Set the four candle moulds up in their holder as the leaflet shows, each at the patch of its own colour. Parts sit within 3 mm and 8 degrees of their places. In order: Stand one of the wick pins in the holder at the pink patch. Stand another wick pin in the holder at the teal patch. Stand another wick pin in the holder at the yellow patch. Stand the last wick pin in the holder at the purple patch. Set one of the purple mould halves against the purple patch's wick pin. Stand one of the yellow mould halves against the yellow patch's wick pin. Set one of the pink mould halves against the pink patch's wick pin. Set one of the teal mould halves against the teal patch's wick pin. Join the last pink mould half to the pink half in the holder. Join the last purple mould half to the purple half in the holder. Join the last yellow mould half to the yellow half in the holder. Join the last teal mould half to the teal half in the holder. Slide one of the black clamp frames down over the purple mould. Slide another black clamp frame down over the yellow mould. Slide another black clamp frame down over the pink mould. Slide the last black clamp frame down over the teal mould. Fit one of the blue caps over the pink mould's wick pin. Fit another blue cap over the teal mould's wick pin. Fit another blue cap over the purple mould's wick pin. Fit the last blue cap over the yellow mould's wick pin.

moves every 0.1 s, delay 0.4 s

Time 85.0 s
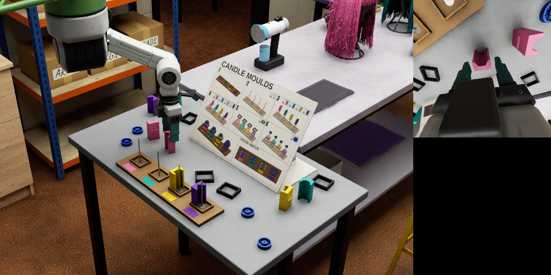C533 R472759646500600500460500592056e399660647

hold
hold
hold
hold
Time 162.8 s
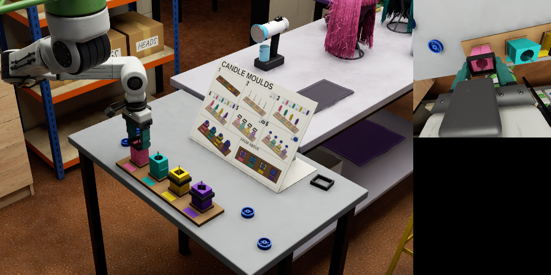C533 R448751624500600500567500425058e366681618

R500506500
R500505500
R500505500
R500505500
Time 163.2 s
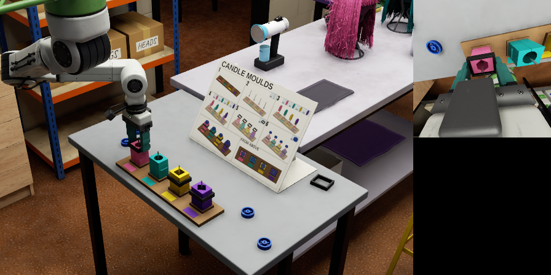C533 R448753624500600500567500425058e366681618

R500505500
R500505500
R500505500
R500504499
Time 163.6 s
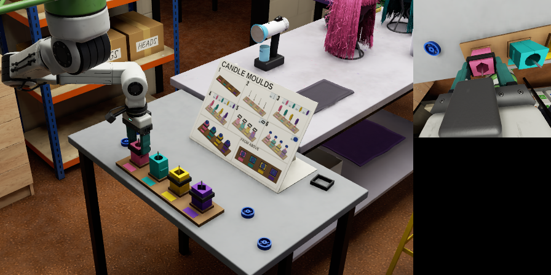C533 R447756624500600500567500425058e366682617

hold
hold
R500501500
R500500500
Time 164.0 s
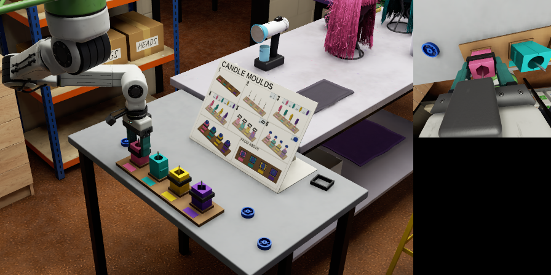C533 R448758624500600500567500425058e366683617

hold
hold
hold
R500500500500500500515
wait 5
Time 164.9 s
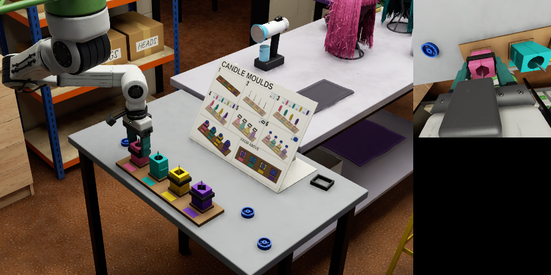C533 R448758624500600500567500425058e366683617

R500495500
R500484500
R500472500
R500463500
R499464499
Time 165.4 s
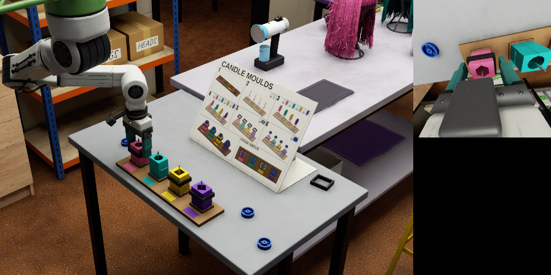C533 R448758624500600500567500425073e366683617

R499473499
R500484499
R501493500
R500498500
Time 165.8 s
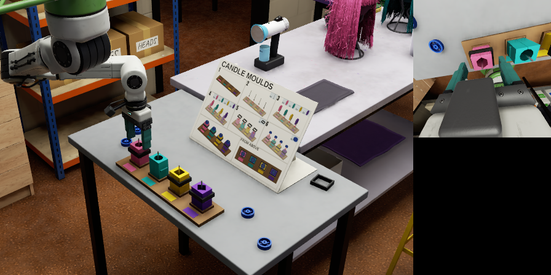C533 R448748624500600500567500425073e365679619

hold
hold
hold
B501494500
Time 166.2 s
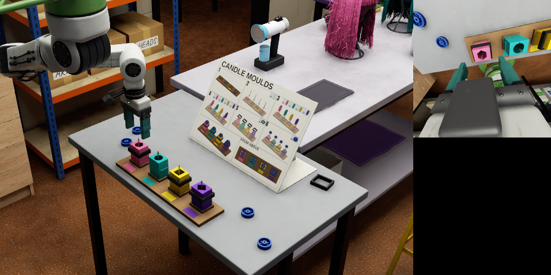C533 R447740624500600500567500425073e365676620

B503483500
B506470500
B509458499
B510450499
B511444499
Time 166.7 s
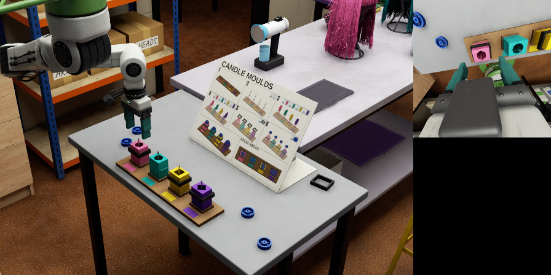C533 R449740623500600500567500425073e365676620

B512442499
B511444500
B510450500
B508459499
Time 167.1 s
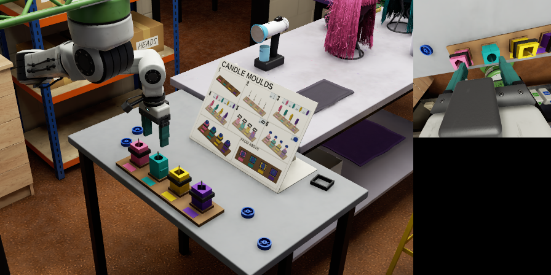C533 R465740611500600500566500425073e380676609

B506471499
B503485500
hold
hold
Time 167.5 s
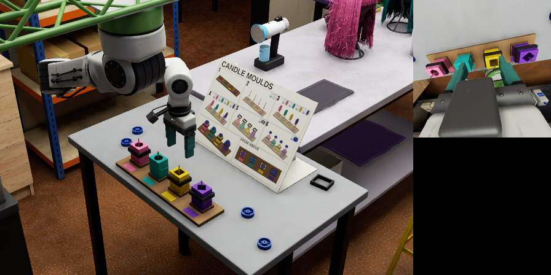C533 R484740597500600500566500425073e399676595

hold
hold
hold
R512499499501495499494 B500500500
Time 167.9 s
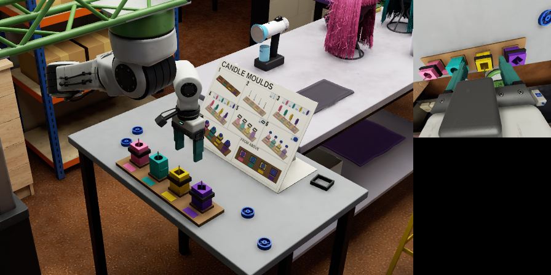C533 R488740593500600500566500425073e406676590

R526497499502489498500
R542496498503484498500
R551495498503480497500
R559495498504477497500
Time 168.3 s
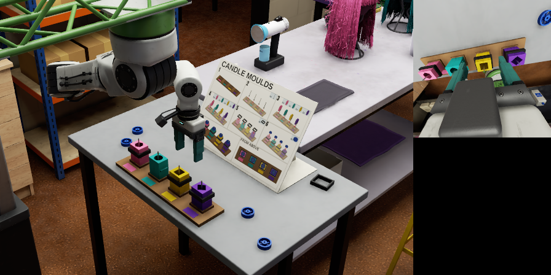C533 R489740593500600500567500426073e406676590

R561494498505475497500e565518524
R561494498505475498500e569501530
R561494498506475498500e572489530
R561494498506475498500e574482526
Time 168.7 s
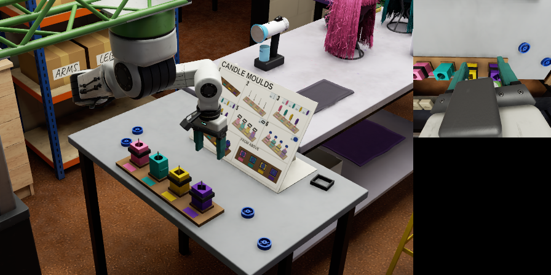C533 R507738593503600505583500445067e420685596

R561494498506475498500e576476521
R561494499506475499500e576477513
R561495499506475499500e575479504
R557502498506476500500e568489493
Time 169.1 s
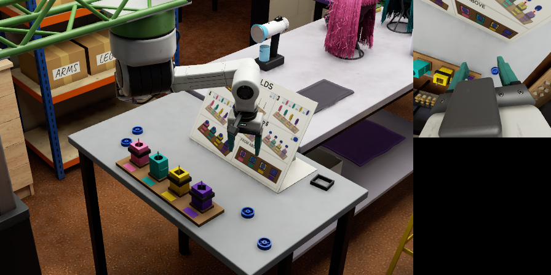C533 R533736592502599513598501478067e449688607

R553511499505477500500e561499484
R551522499505478501500e556506476
R550530501505478501500e554508471
R546533504505477501500e552506468
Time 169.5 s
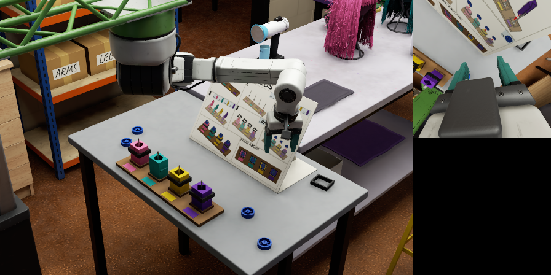C533 R558734591497598521599500514067e481679613

R541534508505476502500
R532532514505476502500
R522530519505478502500
R512522518504483502500
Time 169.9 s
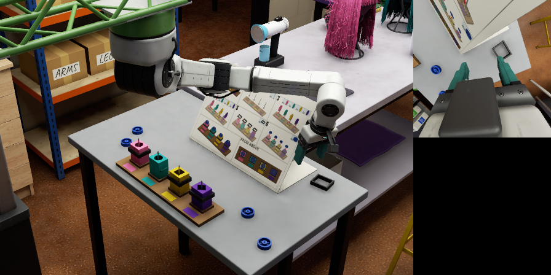C533 R579744591486596525589501546067e506680603

R505513513502489501500
R502505509501495500500
R500502505501498499500
R500501502
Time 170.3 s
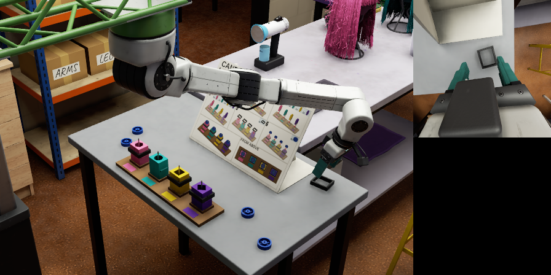C533 R591757596474593524569501572067e525681589

hold
R500500501500500500500
hold
hold
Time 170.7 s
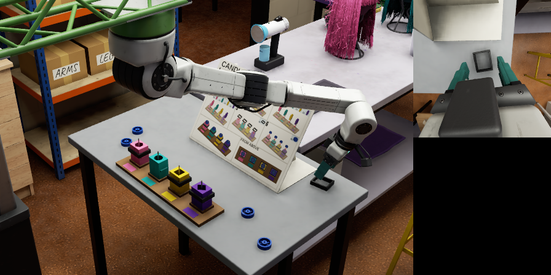C533 R592760599471593524563500577067e530680584

R500507500
R499515500
R499520500
R499520500500500500460
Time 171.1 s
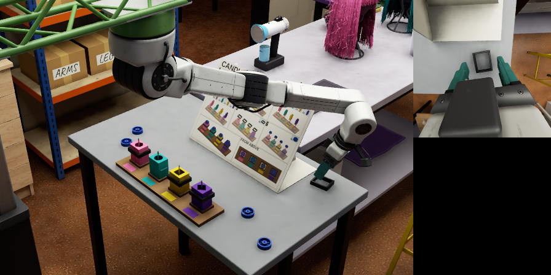C533 R592760599471593524563500578067e530680584

R499516499500500500460
R500510500500500500460
R501504500500500500460
R500501500500500500460
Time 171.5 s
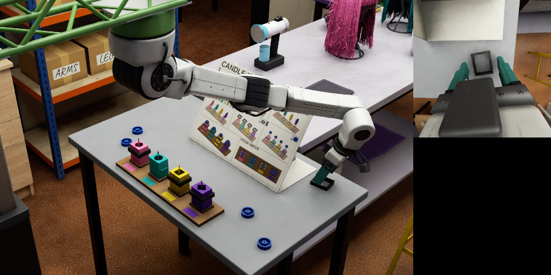C533 R592766599471593524563500577067e531682582

R500500500500500500490
R500500500500500500490
R500500500500500500490
hold
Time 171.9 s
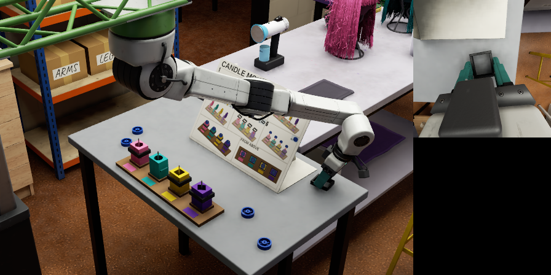C533 R592770599471593524563500578048e533683578

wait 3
R500486499500501500500
R500471498500504500500
R500456493500511500500e483489529
R498447487500518500500e482485531
R493441486500523500500e478483533
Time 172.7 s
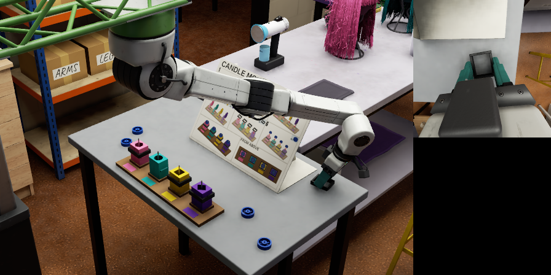C533 R592770599471593524563500578047e533683578

R487438488500526501500e477479533
R480439493500527501500e475473535
R474441497500527501500e474458537
R468448501499526501500e469453537
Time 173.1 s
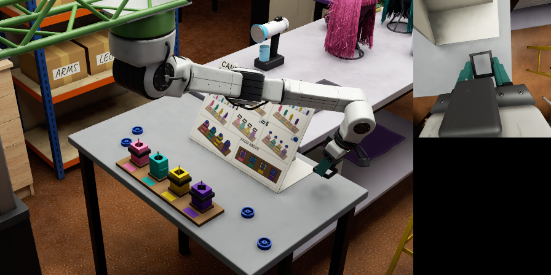C533 R592754596476593528574499567047e526679589

R465457503499527502500e466452533
R460476505500529502500e457462530
R455492507500531501500e447477526
R450504508499533501500e436488523
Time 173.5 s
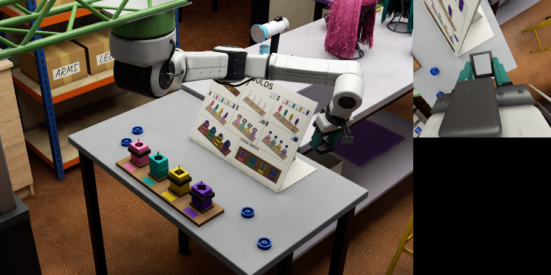C533 R585728593489593536594498534047e515667604

R448509508499535501500e426496519
R447512507500536500500e421499512
R446513507500536500500e414504504
R446512506500536500500e408507495
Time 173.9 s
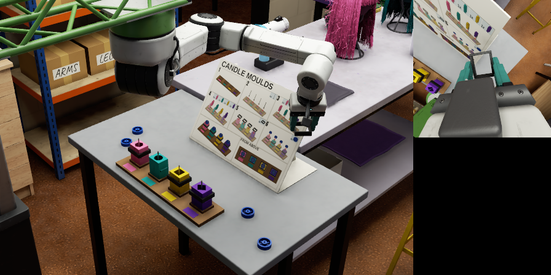C533 R568717595503592538600500493047e497652617

R446512505499536500500e404510484
R447511505500535500500e409508474
R449511505500534501500e416505468
R452511504500533501500e430492468
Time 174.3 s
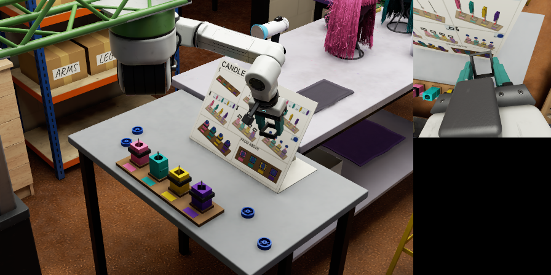C533 R546722598521593532583500445047e464651622

R454510504500531500500e442487467
R455509504500530500500e451488467
R455510504500529500500e459484470
R455510505500529500500e467483473
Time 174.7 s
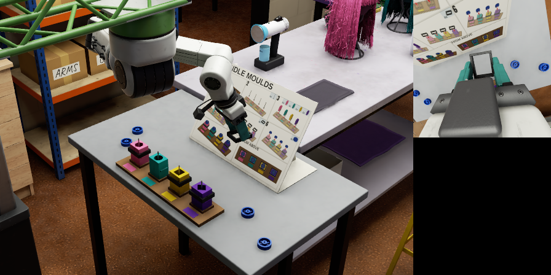C533 R524727600533593517546500411047e427654612

R454509505500530500500e471485474
R454510504500530500500e474493474
R452511504500531500500e475509470
R448512504500533500500e478515470
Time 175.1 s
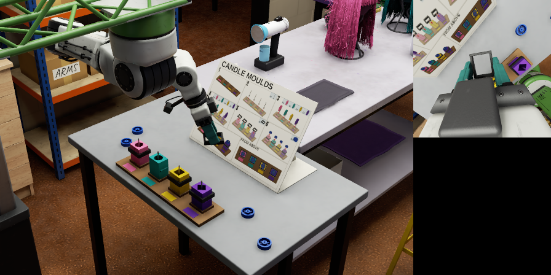C533 R505731601537593501504500400047e405649599

R448515504500533500500e484511477
R456521504501529500500
R468524503500521500500
R482520502500512501500
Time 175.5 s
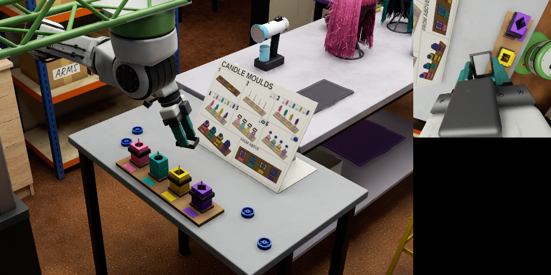C533 R485735603535593486462500407047e394647587

R492514501501506501500
R498507500
R499503500
hold
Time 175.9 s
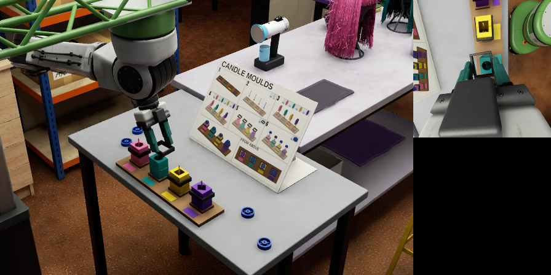C533 R467743605527592473429500429047e389652580

hold
hold
hold
hold
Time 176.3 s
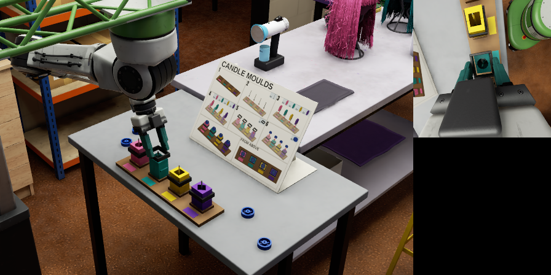C533 R465747605525593473426500433047e390654580

R500501500
R500503499
R501505499
R501505500
R500505500
R500505500
R500505500
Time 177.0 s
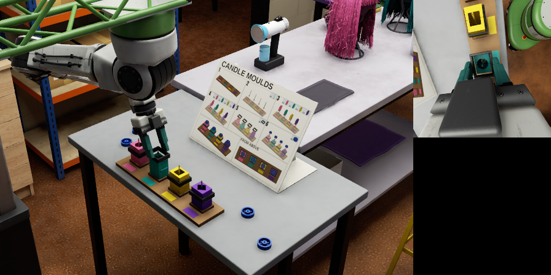C533 R465748605525593473426500433047e390655580

R500505500
R500505500
R500505500
R500505500
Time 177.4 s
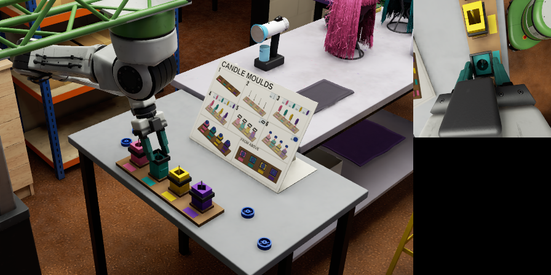C533 R465751605525593473426500433047e390656580

R500505500
R500505500
R500506500
R500506499
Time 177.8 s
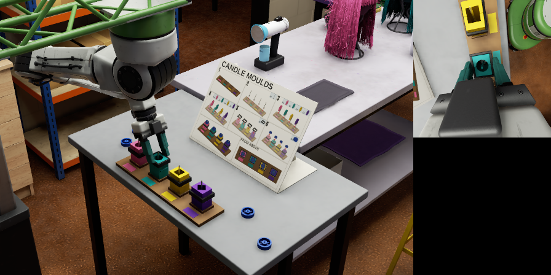C533 R465753605525593473426500433047e391658580

R500505499
R500504500
hold
hold
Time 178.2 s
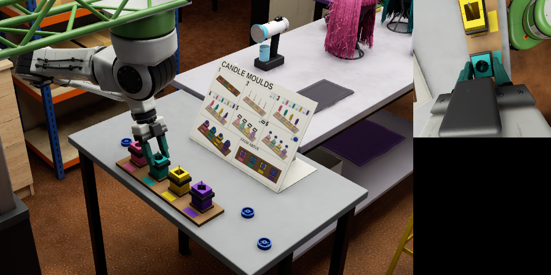C533 R465755605525593473426500433047e391660580

hold
R500501500501500500515
Re501497502
hold
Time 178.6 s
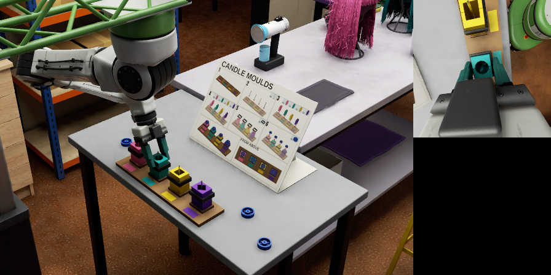C533 R465757605525593472426500433047e391661580

R500501500500500501500
hold
hold
hold
hold
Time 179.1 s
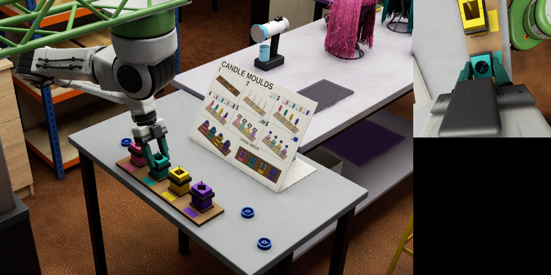C533 R465757605525593473426500433048e392660581

R500495500
R499484501
R497476504500501500494
R493474510501504501500
R487476521503506503500
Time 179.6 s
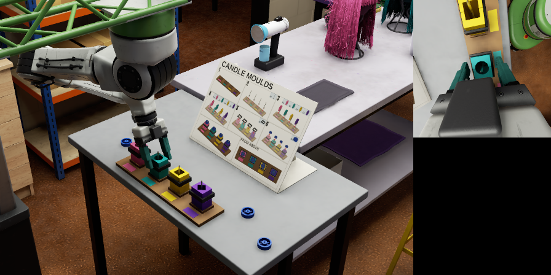C533 R465757605525593473426500433062e392660581

R478481533506510504500e503477510
R473487542508512505500e506481512
R471494545508514506500e508487513
R471504546509514505500e509497512
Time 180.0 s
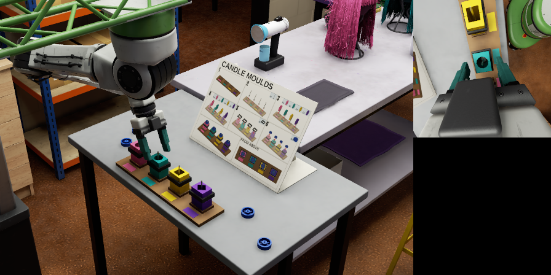C533 R463749607523593473424500435062e390655581

R471517546509513505500e510505512
R472525546509513504500e511513511
R473530545509513504500e513517512
R474529542509512503500
